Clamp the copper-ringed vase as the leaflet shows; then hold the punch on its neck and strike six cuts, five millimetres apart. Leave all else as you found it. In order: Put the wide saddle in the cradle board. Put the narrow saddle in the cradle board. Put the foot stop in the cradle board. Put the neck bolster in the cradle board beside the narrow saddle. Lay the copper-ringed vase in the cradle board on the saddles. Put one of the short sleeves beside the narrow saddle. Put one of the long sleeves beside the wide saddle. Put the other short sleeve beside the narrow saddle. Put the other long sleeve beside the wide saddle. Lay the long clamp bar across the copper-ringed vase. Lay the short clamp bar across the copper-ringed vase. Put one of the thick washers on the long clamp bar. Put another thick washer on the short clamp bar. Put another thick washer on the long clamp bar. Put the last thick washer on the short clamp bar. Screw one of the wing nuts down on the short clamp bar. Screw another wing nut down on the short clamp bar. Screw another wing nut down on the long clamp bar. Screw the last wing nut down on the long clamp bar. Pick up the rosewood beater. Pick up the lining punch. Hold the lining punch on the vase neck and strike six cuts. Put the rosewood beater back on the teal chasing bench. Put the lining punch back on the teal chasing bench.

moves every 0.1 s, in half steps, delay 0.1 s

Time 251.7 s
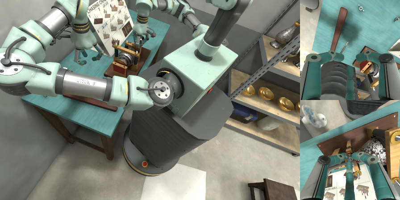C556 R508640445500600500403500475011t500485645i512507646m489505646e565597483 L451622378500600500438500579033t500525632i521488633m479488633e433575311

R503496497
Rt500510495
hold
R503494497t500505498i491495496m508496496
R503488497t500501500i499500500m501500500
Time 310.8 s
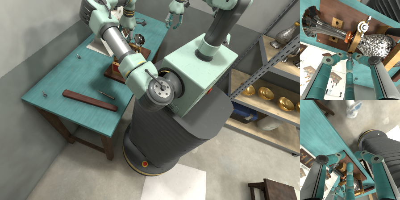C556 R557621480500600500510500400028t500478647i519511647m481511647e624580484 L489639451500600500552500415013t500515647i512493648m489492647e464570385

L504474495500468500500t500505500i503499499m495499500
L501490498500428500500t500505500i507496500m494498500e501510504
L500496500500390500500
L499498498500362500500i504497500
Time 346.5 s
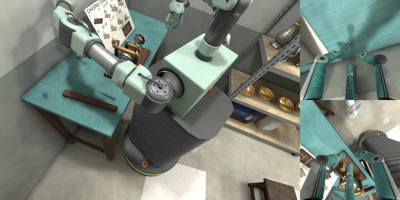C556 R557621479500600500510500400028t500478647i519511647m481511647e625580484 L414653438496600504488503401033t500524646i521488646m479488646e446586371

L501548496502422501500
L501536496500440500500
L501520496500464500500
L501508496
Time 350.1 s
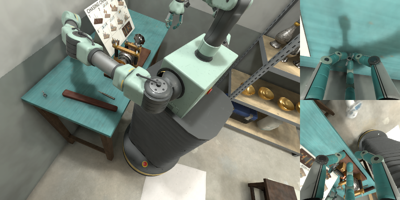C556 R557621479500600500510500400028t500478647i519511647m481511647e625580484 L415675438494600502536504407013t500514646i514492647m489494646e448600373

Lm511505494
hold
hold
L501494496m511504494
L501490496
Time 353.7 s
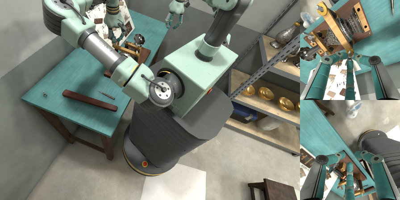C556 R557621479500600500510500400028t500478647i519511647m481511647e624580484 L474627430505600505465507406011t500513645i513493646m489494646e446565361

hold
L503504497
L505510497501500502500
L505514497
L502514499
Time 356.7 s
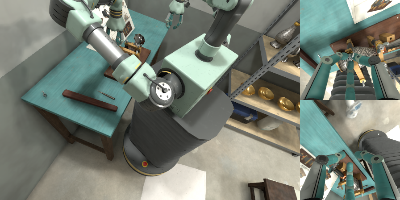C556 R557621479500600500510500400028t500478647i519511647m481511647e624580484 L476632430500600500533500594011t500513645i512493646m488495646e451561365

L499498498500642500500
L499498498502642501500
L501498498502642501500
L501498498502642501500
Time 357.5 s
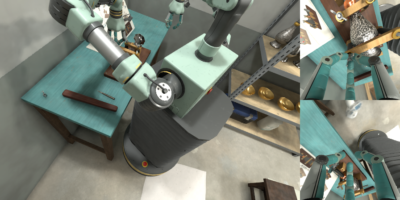C556 R557621479500600500510500400028t500478647i519511647m481511647e624580484 L475632430500600500592500460011t500513645i512493646m488495646e451559365

L501498498500636500500
L502498499500598500500t501490495i483511489
L502498499
hold
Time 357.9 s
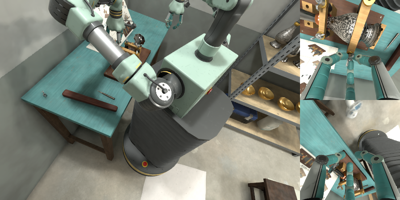C556 R557621479500600500510500400028t500478647i519511647m481511647e624580484 L475632430500600500538500408011t500513645i512494646m488495646e451559365

hold
hold
L502492499t501492496i487508492m512500495
L502484499t500497499i495503498m504500499
L502468499t500501500i501500500m499500500
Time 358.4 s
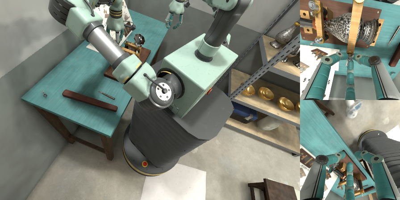C556 R557621479500600500510500400028t500478647i519511647m481511647e624580484 L475632430500600500531500405011t500513645i512494646m488495646e452559365

L502452499500498500500t500502500i502499500m498499500
L502456499500486500500t500503499i503498499m498498499
L503474497500468500500t500504500i504497500m497497500
L501492496500428500500t500505500i505497500m495496500
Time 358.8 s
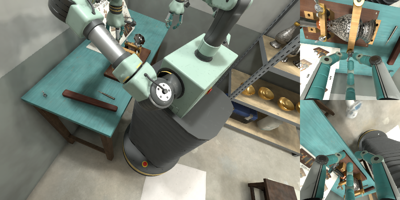C556 R557621479500600500510500400028t500478647i519511647m481511647e625580484 L475626430500600500533500405015t500516646i514493646m486494646e453555364

L499496498500390500500t500504501i504498501m496496501
L499498498500362500500t500503501
L501498496502352501500i501499501
L501498496502350501500m499499500
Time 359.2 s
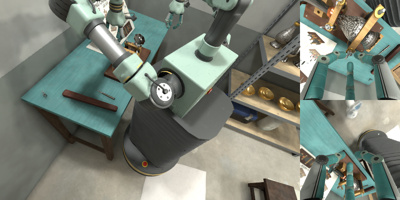C556 R557621479500600500510500400028t500478647i519511647m481511647e624580484 L475625430500600500576500435026t500521646i518490646m482490646e453555364

L501498496502350501500
L499498496501348498500
L499498496501348498500
L499498498500348500500
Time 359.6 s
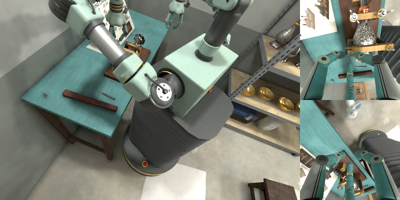C556 R557621479500600500510500400028t500478647i519511647m481511647e624580484 L476625430500600500599500517027t500521647i519489647m481489646e453556364

L501498498500350500500e505498505
L501498498500350500500
L501496496500350500500
L501496496500350500500
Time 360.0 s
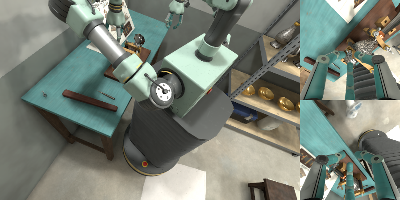C556 R557621479500600500510500400028t500478647i519511647m481511647e624580484 L475625430500600500550500587027t500521647i519489647m481489646e453556364

L501496496500348500500
L501498496500348500500
L501498496500348500500
L501498496500350500500
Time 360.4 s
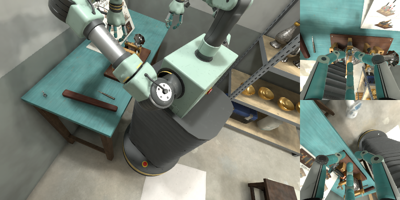C556 R557621479500600500510500400028t500478647i519511647m481511647e624580484 L476625430500600500465500594027t500521647i519489647m481489646e453556364

L501498496500350500500
L499498496500350500500
L499498498500348500500
L499498498500348500500
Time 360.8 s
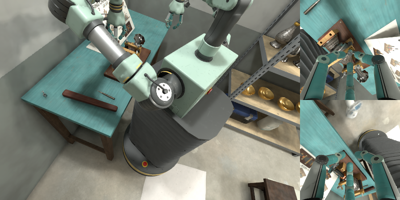C556 R557621479500600500510500400028t500478647i519511647m481511647e624580484 L476625430500600500406500534027t500521647i519489647m481489646e452556364

L501498498500348500500
L501498496500350500500
L501498496500358500500
L501498496500398500500
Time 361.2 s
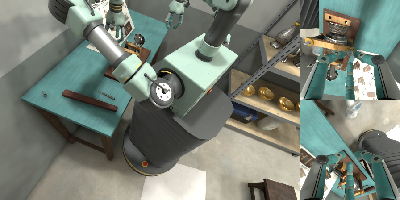C556 R557621479500600500510500400028t500478647i519511647m481511647e624580484 L475625430500600500414500449027t500521647i519489647m481489646e452557364

hold
L501496498500482500500
hold
hold
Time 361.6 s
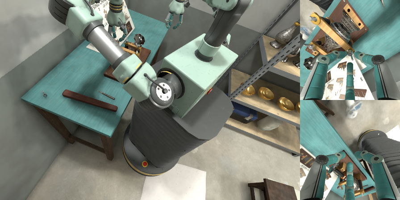C556 R557621479500600500510500400028t500478647i519511647m481511647e624580484 L476625430500600500445500417027t500521647i519489647m481489646e452557364

L499516496500510500500
L499534496500518500500
L499540496500518500500
L499532496t500496500i496502500m503502500
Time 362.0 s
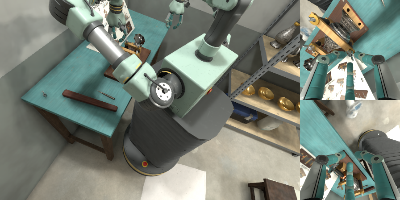C556 R557621479500600500510500400028t500478647i519511647m481511647e624580484 L476628430500600500442500419027t500521647i519489647m481489646e451559365

L501516496t500495500i495503500m504502500
L501506496502502501500t500495500i495503500
L501500496502502501500t500495500i495503500m504502500
L499498496500506500500t500495500i500500499m504502500
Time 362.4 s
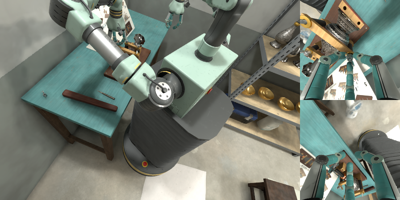C556 R557621479500600500510500400028t500478647i519511647m481511647e624580484 L475632430500600500438500422020t500517647i515491647m484491646e450561365

L499498498500522500500t500499500m504502500
L499498498500546500500t500497498i495504497m503502498
L501498498500582500500t500492496i487509494m508506495
L501498496500612500500t500487494i482513491m513508492
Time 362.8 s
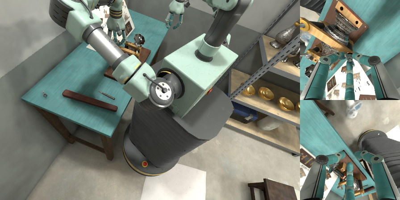C556 R557621479500600500510500400028t500478647i519511647m481511647e624580484 L475632430500600500430500429016t500515647i514490647m487492647e450561365

L501498496500632500500t500490495i489511493m509505494
L499498496500640500500i491511494m509504495
L499498496500642500500i492512494
L499498498500644500500
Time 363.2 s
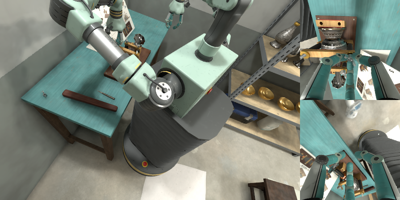C556 R557621479500600500510500400028t500478647i519511647m481511647e624580484 L476632430500600500400500490011t500514646i509491646m488494645e451561365

L499498498500644500500t500489495i492513493m510504495
L499496498500644500500t500490495i493513494
L499498498502642501500i492514493
L499498498502642501500t500488494i490515492m512505494
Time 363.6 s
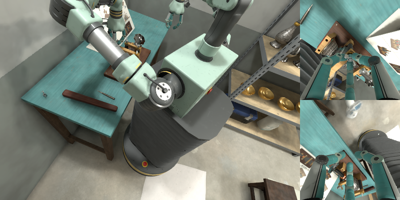C556 R557621479500600500510500400028t500478647i519511647m481511647e624580484 L476632430500600500426500567011t500514646i510491646m488493645e451560365

L499498498500642500500t500487493i489517490m513506492
L499498498500642500500t500486493i488517490m514507492
L501498498500642500500
L501498498500644500500i488517490
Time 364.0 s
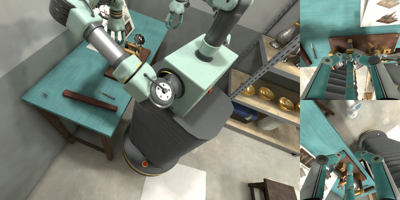C556 R557621479500600500510500400028t500478647i519511647m481511647e624580484 L475632430500600500499500600011t500514646i510491646m489494645e451559365

L501498498500644500500
L501498498500644500500i489518490
L501498498500642500500
L501498498500642500500
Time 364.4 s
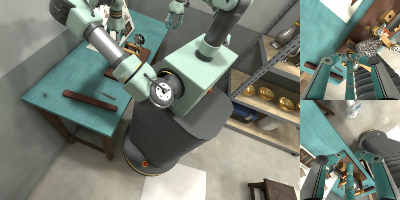C556 R557621479500600500510500400028t500478647i519511647m481511647e624580484 L475632430500600500573500568011t500514646i510492646m489494645e451559365

L501498498500642500500m513506493
L502498499500644500500
L502498499500644500500
L502498499500644500500
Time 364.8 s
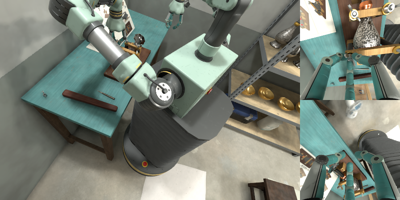C556 R557621479500600500510500400028t500478647i519511647m481511647e624580484 L475632430500600500600500493011t500514646i511492646m489494645e452559365

L502498499500642500500i489519489m512505493
L502498499500634500500
L503498497500596500500
L503498497500554500500
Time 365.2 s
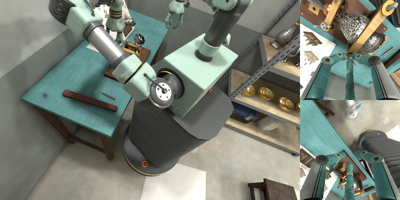C556 R557621479500600500510500400028t500478647i519511647m481511647e624580484 L475632430500600500563500422011t500514646i511493646m490494645e452558365

hold
hold
hold
L503492497t500489494i489510493m508504496
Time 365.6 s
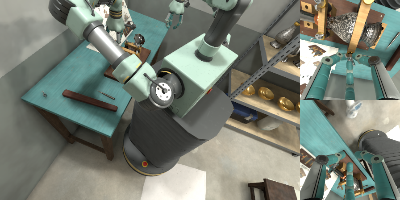C556 R557621479500600500510500400028t500478647i519511647m481511647e624580484 L475632430500600500542501409011t500514646i511493646m490493645e452558365

L503484497t500496498i497505498m503501499
L503466497t500501500i501500500m499500500
L503452497500496500500t500502500i502500500m498499500
L503456497500486500500t500503500i503499500m497498500
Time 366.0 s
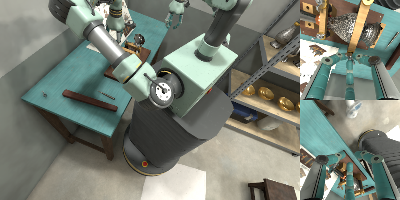C556 R557621480500600500510500400028t500478647i519511647m481511647e624580484 L475630431500600500542500409012t500515646i511492647m489493645e452558365

L502478494500468500500t500505500i504498500m496498500
L499492496500428500500t500505500i506497500m495497501
L497498497500390500500t500504500m495498501
L499498498501362498500m496498501e503500505
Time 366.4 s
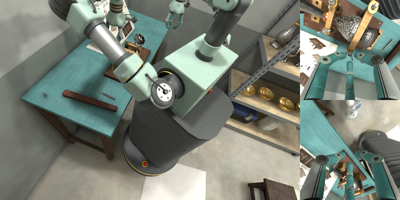C556 R557621479500600500510500400028t500478647i519511647m481511647e624580484 L476626430500600500563500423023t500520646i516490646m485491646e453555364

L501498498500352500500
L501498496500350500500i501500500
L501498496500350500500
L501498496502350501500
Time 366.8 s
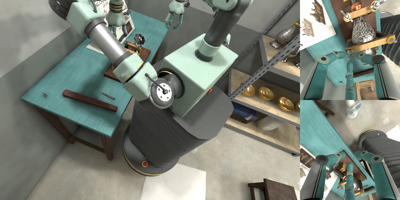C556 R557621479500600500510500400028t500478647i519511647m481511647e624580484 L475626430500600500600500496027t500522646i519489646m482489646e454554364

L499498496502348501500
L499498496502348501500
L501498496500348500500
L501498496500350500500
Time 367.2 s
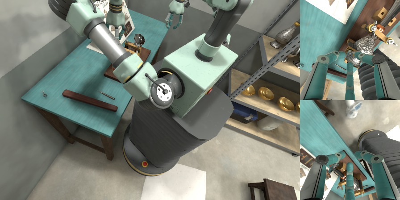C556 R557621479500600500510500400028t500478647i519511647m481511647e624580484 L475626430500600500566500575028t500522646i519489646m482489646e453554364

L501498498500350500500e505498505
L501498498500350500500
L501498498500350500500
L501498496500348500500
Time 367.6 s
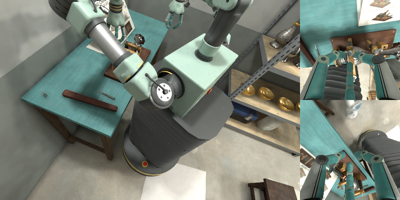C556 R557621479500600500510500400028t500478647i519511647m481511647e624580484 L475626430500600500485500599028t500522646i519489646m482489646e454554364

L499498496502348501500
L499498496502348501500
L501496496502350501500
L501496496500350500500
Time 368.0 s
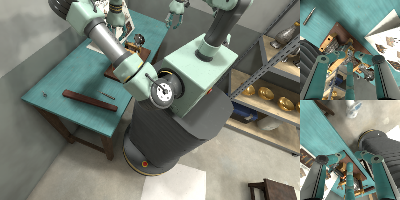C556 R557621479500600500510500400028t500478647i519511647m481511647e624580484 L475626430500600500414500552028t500522646i519489646m482489646e454554364

L501496498500350500500e507496506
L501498498500350500500
L501498498500348500500
L501498496501348498500
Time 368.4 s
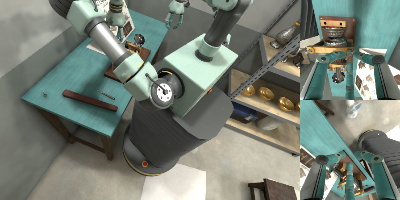C556 R557621479500600500510500400028t500478647i519511647m481511647e624580484 L475626430500600500405500468028t500522646i519489646m482489646e454553364

L499498496501356498500
L499498496500398500500
L499498496500446500500
hold
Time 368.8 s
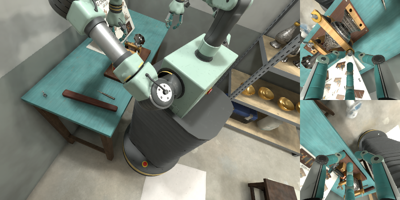C556 R557621479500600500510500400028t500478647i519511647m481511647e624580484 L475626430500600500453500412028t500522646i519489646m482489646e454553364

hold
hold
L502514499500506500500
L502530499500512500500
L502538499500512500500
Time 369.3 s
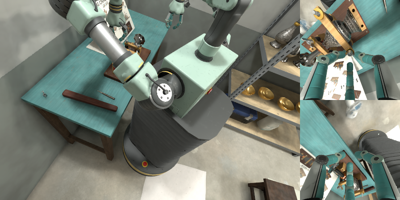C556 R557621479500600500510500400028t500478647i519511647m481511647e624580484 L475626430500600500456500410028t500522646i519489646m482489646e454553364

L501532498t500496500i497502500m503502500
L501518498502504501500t500495500i496503500m504502500
Lt500495500m504502500
Lt500495500i496502500m504502500
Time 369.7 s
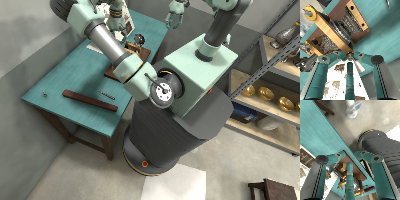C556 R557621479500600500510500400028t500478647i519511647m481511647e624580484 L476632430500600500451500413023t500519647i517490647m484490646e453556365

L499498498500506500500t500495500i495502500m504503500
L499498498500522500500t500494500i495502500m504503500
L499498498500546500500t500493499i499500500m500501500
L501498498500584500500t500492499
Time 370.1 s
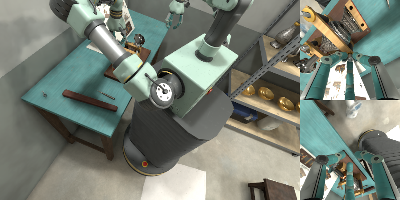C556 R557621479500600500510500400028t500478647i519511647m481511647e624580484 L476632430500600500447500415015t500516648i514493647m487492647e453557365

L500500500500618500500t500491498i501499499m500500499
L500500500500640500500t500493498
L502500501500648500500t500492495i492504496m508505496
L504498501500650500500t500487493i485508493m515509492
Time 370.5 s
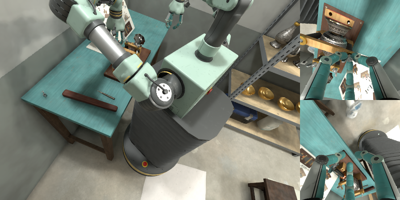C556 R557621479500600500510500400028t500478647i519511647m481511647e624580484 L475632430500600500410500457015t500513649i514492647m486491647e453557365

L504498499500650500500t500483490i481511489m520512488
L504498499500650500500m518511489
L505498497501650498500i482509490
L505498497501650498500
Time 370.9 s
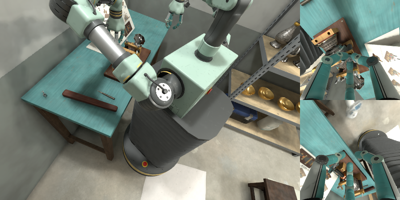C556 R557621479500600500510500400028t500478647i519511647m481511647e624580484 L475632430499600500409500540011t500512647i513494646m488493646e453557365

L503498497501650498500t500484492i481508490
L503498497500650500500
L503498497500650500500
L504498495500650500500
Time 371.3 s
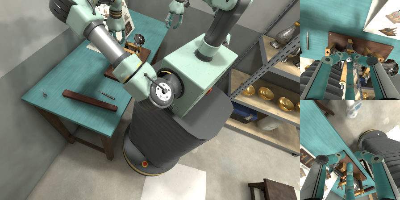C556 R557621479500600500510500400028t500478647i519511647m481511647e625580484 L475632431500600500471500596010t500512647i512494646m488493646e452557365

L504498495500650500500
L502498494500648500500
L501498496500648500500
L499498496500648500500
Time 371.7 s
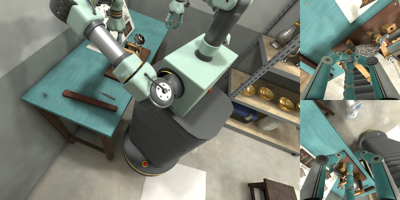C556 R557621479500600500510500400028t500478647i519511647m481511647e624580484 L476632431500600500555500584010t500512647i512494646m488493646e452557365

L499498496500648500500
L499498496500648500500t500489495i486506493m512507494
L499498496500648500500t500488494i486506492m514507493
L499498498500650500500t500487493i484507491m516508491
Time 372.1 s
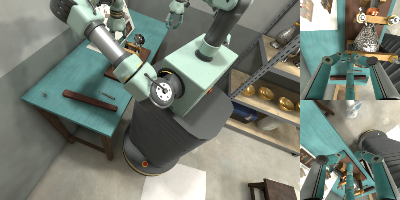C556 R557621479500600500510500400028t500478647i519511647m481511647e624580484 L476632430500600500599500513011t500512647i512493646m487493646e452558365

L499498498500650500500t500485492i483508490m518509490
L499498498500648500500t500484491i482509489m519510488
L499498498500640500500
L498498499500600500500
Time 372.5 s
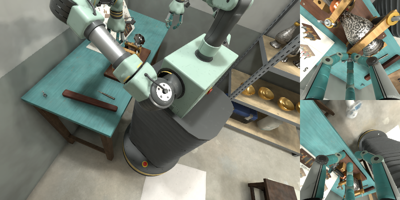C556 R557621479500600500510500400028t500478647i519511647m481511647e624580484 L476633430500600500574500433011t500512647i511493646m487493647e452558365

L498498499500556500500
hold
Lm519508489
hold
